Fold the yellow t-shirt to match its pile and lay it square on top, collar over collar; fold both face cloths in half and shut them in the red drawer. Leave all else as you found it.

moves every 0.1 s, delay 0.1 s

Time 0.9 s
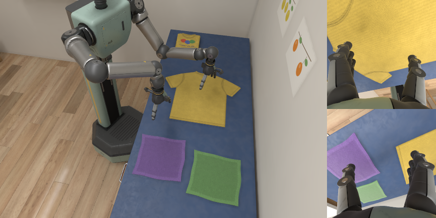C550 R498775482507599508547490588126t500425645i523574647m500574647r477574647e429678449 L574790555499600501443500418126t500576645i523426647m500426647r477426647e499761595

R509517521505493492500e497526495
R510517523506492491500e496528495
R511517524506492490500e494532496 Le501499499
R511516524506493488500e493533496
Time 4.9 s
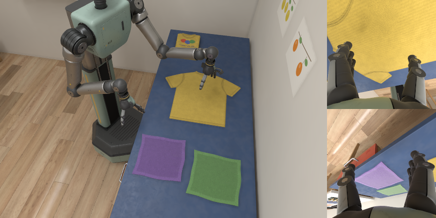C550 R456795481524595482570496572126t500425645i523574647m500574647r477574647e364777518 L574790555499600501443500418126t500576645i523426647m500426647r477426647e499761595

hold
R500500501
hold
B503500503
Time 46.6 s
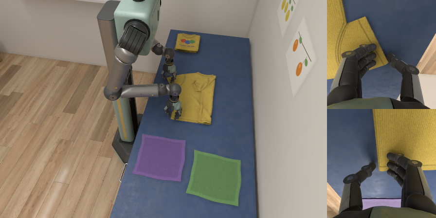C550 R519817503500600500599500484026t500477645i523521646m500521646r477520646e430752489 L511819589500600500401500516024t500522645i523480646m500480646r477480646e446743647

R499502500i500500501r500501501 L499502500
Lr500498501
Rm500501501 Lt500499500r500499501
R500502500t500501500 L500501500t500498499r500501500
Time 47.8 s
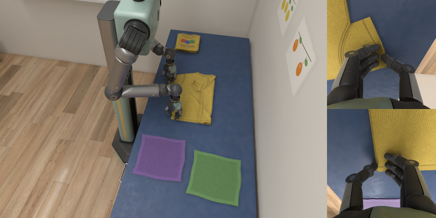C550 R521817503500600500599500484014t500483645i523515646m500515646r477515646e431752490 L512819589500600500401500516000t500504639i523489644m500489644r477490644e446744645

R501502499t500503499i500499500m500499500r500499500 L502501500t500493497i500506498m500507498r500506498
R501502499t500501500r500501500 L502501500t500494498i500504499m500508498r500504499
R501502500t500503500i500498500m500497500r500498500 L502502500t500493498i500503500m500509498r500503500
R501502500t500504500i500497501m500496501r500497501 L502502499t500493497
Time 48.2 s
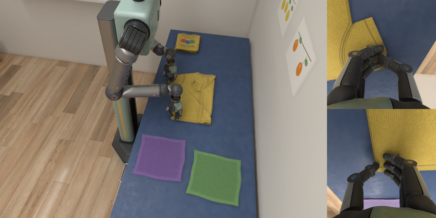C550 R522817503500600500599500484008t500486645i523512646m500512646r477512646e432753490 L513820589500600500401500516000t500501638i523496642m500489644r477497642e446744644

R501502499t500505500i500497501 L502502499t500492496i500503500m500509497r500503500
R501502500t500505500i500496501m500496501r500497501 L502502500t500491495m500510497
Rt500505500i500495500m500495500r500496500 Lr500503499
Rt500505500i500495500m500495500r500496500 Lt500491496i500502500m500511497
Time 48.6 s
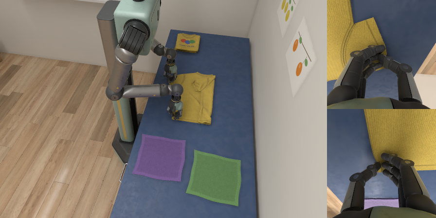C550 R523817502500600500599500484000t500490645i523508647m500508647r477508646e433753490 L513820588500600500401500516000t500500639i523499642m500489645r477500642e447744644

Rt500505500i500495500m500494500r500496500 L500501500t500491496
Rt500506499i500495500m500499499r500496500
Rt500501499m500499499r500496500 Lt500490495i500502499m500512496r500501500
Rt500505498m500496499r500499500 Lm500513496
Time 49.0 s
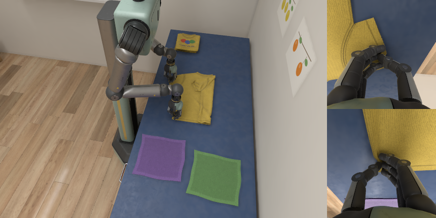C550 R523817502500600500599500484000t500493646i523502647m500507647r477504647e433753490 L513819589500600500401500516000t500500639i523500643m500489646r477501642e447744644

Rt500513494i500495497m500491497r500496498 Lr500501500
Rt500520489i500491495m500487495r500492496 Lt500490495r500501500
Rt500523486i500490494m500485493r500490495 Lr500501500
Ri500493496m500484493r500493496 Li500501500m500514495
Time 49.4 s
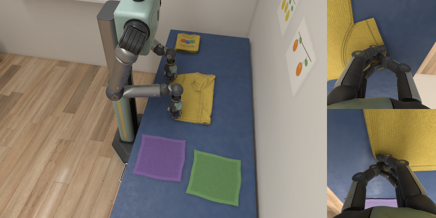C550 R522817503500600500599500484000t500496644i523496644m500507647r477498644e433753490 L513819589500600500401500516000t500499640i523501642m500489646r477502642e447744644

Lt500489494r500501500
Rt500519488i500499500
Li500501500r500501500
Lm500515495
Lr500501500
hold
Li500501500
Lt500489494
hold
Lr500501500
hold
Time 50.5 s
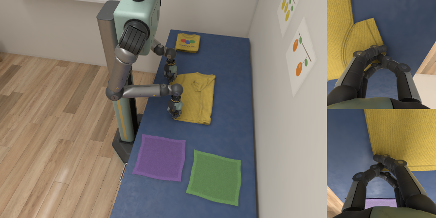C550 R522817503500600500599500484000t500498643i523491641m500508648r477493641e433753490 L513819589500600500401500516000t500498640i523503642m500489647r477504642e447744644

Lt500488493m500516494
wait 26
R501496499 L500496500
R501489498 L500488500500501501500
R501488498t500518489 L502481500i500501500
R501491499 L503478500r500501500
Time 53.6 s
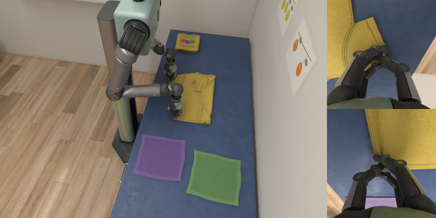C550 R522815502500600500599500484000t500499643i523491641m500510648r477493641e433753490 L513817589500600500401500517000t500497639i523504642m500487648r477504642e448744646

R501493500 L505476499
R501494500 L506481498m500518494
L504491499m500518493
Rt500499500i500511504m500491497r500509505
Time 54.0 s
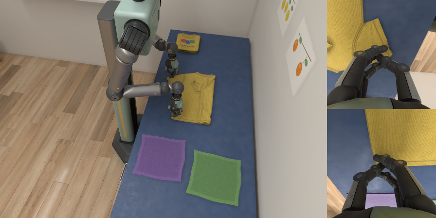C550 R523811502500600500599500484000t500499643i523491641m500510648r477493641e433753489 L516808588500600500401500517000t500497639i523504642m500487648r477505642e453744650

Lt500489494i500501500m500519493
Rt500501499i500508503 Lt500493497i500499501m500516494r500499501
Rt500506497i500501501m500491496r500501500 Lt500499499i500496502m500512496r500496502
Rt500504498i500500501m500493497r500501500 Lt500505502i500493503m500509497r500493503
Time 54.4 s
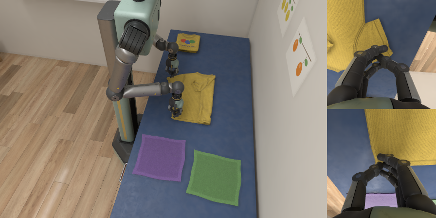C550 R523811502500600500599500484000t500496644i523501645m500509648r477501645e433753489 L516807588500600500401500517000t500497640i523505642m500487648r477505642e453744650

Rt500500499i500502501m500495498r500502501 Lt500507502i500493503m500507498r500493503
Rr500503501
hold
Rt500502499r500501500
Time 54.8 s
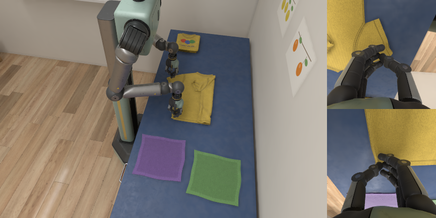C550 R523811502500600500599500484000t500494644i523502646m500508648r477502646e433753489 L516807588500600500401500517000t500503642i523498645m500490648r477498645e453744650

Rt500501499m500496498 Li500499501m500503499r500499501
R499499500t500498500i500504500m500499499r500503500 L498500500t500505501i500496501m500501499r500496501
Rt500495500i500505500m500501499r500505500 L498500501t500508502i500494501m500499499r500494501
R499500501t500491501i500509501m500506500r500509501 L498500501t500512501i500491500m500495499r500490500
R499500501t500496501i500505501m500503500r500504501 L497501501t500506501i500496500m500498500r500495500
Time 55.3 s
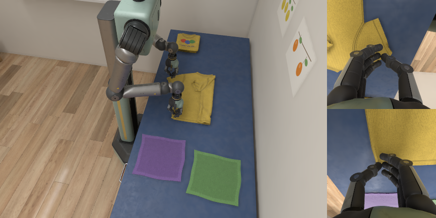C550 R523811502500600500599500484000t500491644i523506646m500509647r477506646e433753489 L515807589500600500401500517001t500509644i523493646m500490647r477493646e453744650

R499500500t500495501i500506501m500505500r500505501 L497502500t500506501i500495500m500496500r500494500
Rt500497500i500503500m500502499r500503500 L498502500m500497500
R499500500t500494500i500506500m500505500r500506500 L498502500t500506500i500493500m500494499r500494500
Rt500498500i500502500m500501500r500503500 L498503501t500503500i500496500m500497500r500496500
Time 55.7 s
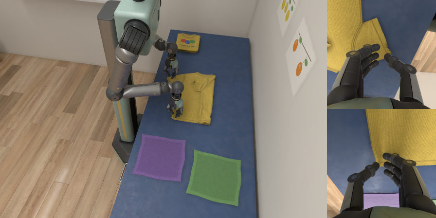C550 R523811502500600500599500484010t500485645i523512647m500513647r477512647e433753489 L515808589500600500401500517012t500516645i523487646m500486647r477487646e452744651

Rt500496500i500505500m500504500r500505500 L498503501t500505500i500494500m500495500r500494500
R499500500t500498500i500503500m500502500r500502500 L498503500t500503500i500497500m500498500r500497500
Rt500495500i500506500m500505500r500505500 L499503500t500505500i500495500m500495500r500495500
R499500500t500498500i500502500m500502500r500502500 L499503500t500503500i500497500m500497500r500497500
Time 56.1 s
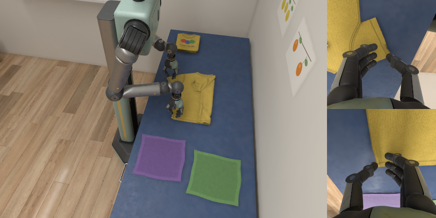C550 R522811502500600500599500484017t500482645i523517647m500517647r477517647e433753489 L514809589499600500401499517021t500520644i523481646m500481647r477481646e451743650

Rt500495500i500504500m500505500r500505500 L499504501t500506500i500494500m500494500r500495500
R499500501t500493500i500506500m500507500r500507500 L498504501t500507500i500494500m500494500r500494500
R499501501t500492500i500508500m500508500r500508500 L498505500i500495500m500495500
R499502500 L498506500
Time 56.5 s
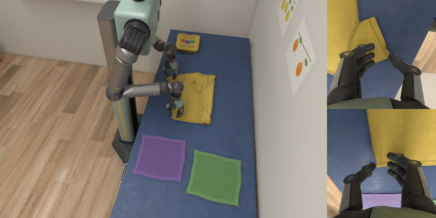C550 R522811503500600500599500484029t500476645i523523647m500523647r477523647e433753489 L513811589500600500401500517034t500527645i523475646m500475647r477475646e450743649

R499503499 L499507500
R499503500 L499508500r500499500
R499504500 L499508500500500499500
R499503500 L499506500
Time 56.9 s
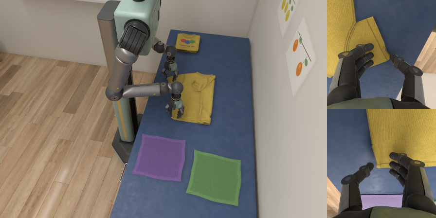C550 R522813503500600500599500484037t500472645i523527647m500527647r477527647e432753489 L513815589499600500401500517038t500529645i523473646m500473647r477473646e448743647

L500503500
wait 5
L500500500
hold
hold
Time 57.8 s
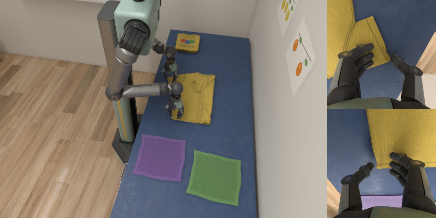C550 R522813502500600500599500484038t500472645i523527647m500527647r477527647e432753489 L513816589500600500401500517038t500529645i523473646m500473647r477473646e448743647

L500500500
R500502500 L500502500
R500504500 L500504500
R500505500500500499500 L500504499
R500505500 L500504499
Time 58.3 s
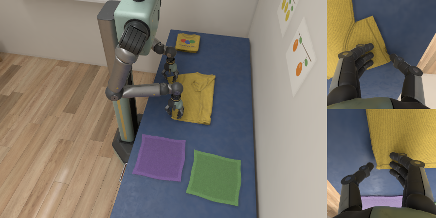C550 R522814502499600500599501484038t500472645i523527647m500527647r477527647e432753489 L513817589500600500401500517038t500529645i523473646m500473647r477473646e447744646

R499505500 L500505500
R499505500 L499505501501499500500
R499505500 L499504500
R500505500 L500504500
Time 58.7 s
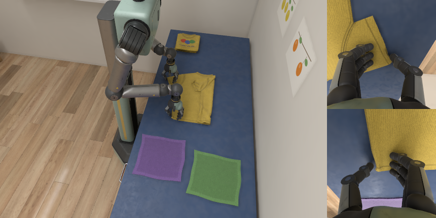C550 R522817502500600500599500484038t500472645i523527647m500527647r477527647e432753490 L513819589500600500401500516038t500529645i523473646m500473647r477473646e447744645

R499499500 L499499500
Rm500501500 L499499500m500499500
Lm500499500
hold
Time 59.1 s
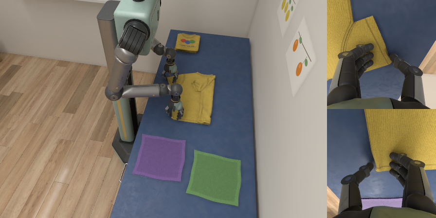C550 R522816502501600500599499484037t500472645i523527647m500527647r477527647e432753489 L513819589501600501401500516038t500529645i523473646m500473647r477473646e448744646

hold
Li500499500
hold
R500501500 L500501500
R500502500 Li500499501
L499501500
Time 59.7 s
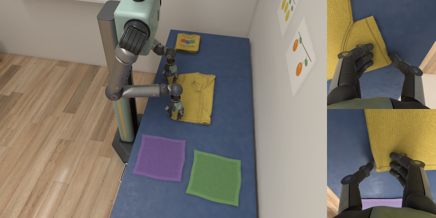C550 R522817502500600500599500484038t500472645i523527647m500527646r477527647e432753490 L513819589500600501401500516038t500529645i523473646m500473646r477473646e448744646

hold
L500502500m500499501r500499501
R499502500t500501500i500499500 Lt500498500i500501500m500502500r500502500
R500502500t500504499i500498500m500498500r500498500 L500502500500500501500t500496500i500503500
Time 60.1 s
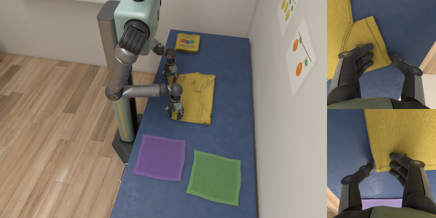C550 R522817502501600500599499484037t500472645i523527647m500527646r477527647e432753490 L513819589501600500401501516038t500529645i523473647m500473646r477473646e447744646

R501502500t500501500i500499500m500499500r500499500 L501501500t500488498i500506499m500505499r500505499
R501502500m500500501 L501501500t500481494i500510497m500510498r500510498
R501502500t500506499i500497500m500498500r500497500 L501502500t500479492i500512497m500512497r500512497
Rt500501500i500500501m500500501r500500501 L501501500t500485495i500510498m500510498r500510498
